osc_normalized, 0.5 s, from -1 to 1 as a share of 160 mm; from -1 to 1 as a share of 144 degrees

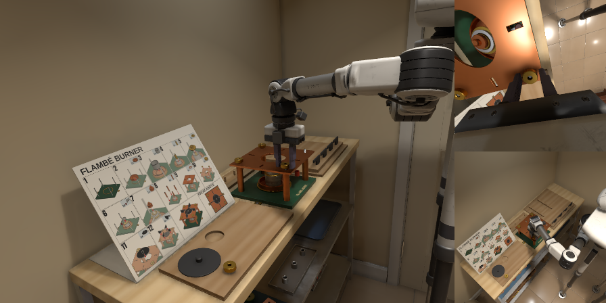R 545 226 139, 0 0 -100, -100 6 0, 36. Base. Camera 176 1033 482, 56 -77 -31, -82 -56 -10

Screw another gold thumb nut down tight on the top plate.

[0.000, 0.000, 0.000, 0.000, -0.001, 0.214, 1.00, 0.000, 0.000, 0.000]
